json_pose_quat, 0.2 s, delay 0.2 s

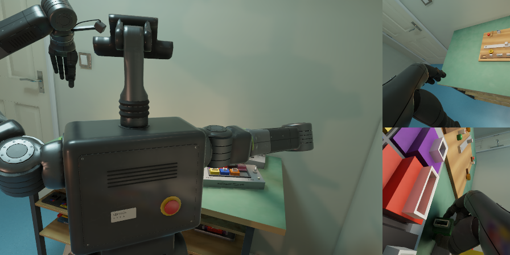R 481 -517 24, 48 -35 -81, 59 81 0, 17, tips 15 24 125, 16 68 125, 6 44 70, -10 40 62, -21 40 56. L 385 124 428, 0 0 -100, -100 0 0, 96, tips 15 12 123, 21 -106 124, 4 -106 125, -13 -107 122, -28 -104 102. Base. Camera -516 114 598, 85 -40 -34, -40 -91 9
{"right": {"position": [0.481, -0.517, 0.024], "rotation": [0.294, 0.297, 0.903, -0.095], "gripper": 0.017, "thumb": [0.015, 0.024, 0.125], "index": [0.016, 0.068, 0.125], "middle": [0.006, 0.044, 0.070], "ring": [-0.010, 0.040, 0.062], "little": [-0.021, 0.040, 0.056]}, "left": {"position": [0.385, 0.124, 0.428], "rotation": [0.001, 0.707, -0.707, -0.002], "gripper": 0.096, "thumb": [0.015, 0.012, 0.123], "index": [0.021, -0.106, 0.124], "middle": [0.004, -0.106, 0.125], "ring": [-0.013, -0.107, 0.122], "little": [-0.028, -0.104, 0.102]}, "base": [0.000, 0.000, 0.000]}

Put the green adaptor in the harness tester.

{"right": {"position": [0.481, -0.517, 0.028], "gripper": 0.002, "thumb": [0.017, 0.040, 0.120], "index": [0.017, 0.056, 0.122], "middle": [0.006, 0.044, 0.065], "ring": [-0.010, 0.041, 0.058], "little": [-0.021, 0.041, 0.053]}}
